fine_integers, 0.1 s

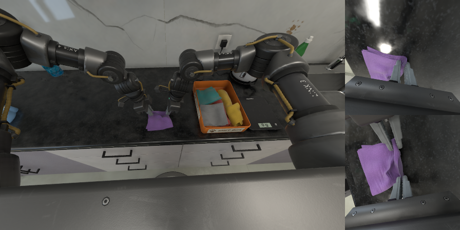R 481 1 17, 1 30 -95, 100 -1 1, 4. L 483 93 19, 0 -30 -96, 100 0 0, 11. Base. Head -3 56. Camera 120 -4 523, 56 -3 -83, -5 -100 0
48147,73,1730,-20680,-20567,-3214,392,48311,9305,1925,20626,20555,-3109,1090,0,0,0,-536,9789

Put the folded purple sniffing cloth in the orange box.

48188,0,1417,-20697,-20588,-3130,0,48234,9402,1506,20676,20605,-3017,568,5,0,-2,-539,9789
